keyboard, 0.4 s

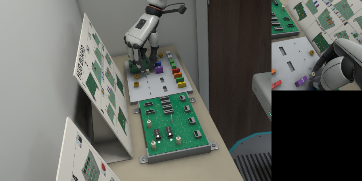R -43 526 911, 0 100 0, -81 0 -58, 6, tips 21 47 177, 22 86 179, 9 62 105, -14 57 93, -30 55 85. Camera 561, -10 57 82, 99 17 0

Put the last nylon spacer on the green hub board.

> a1 f10 s1
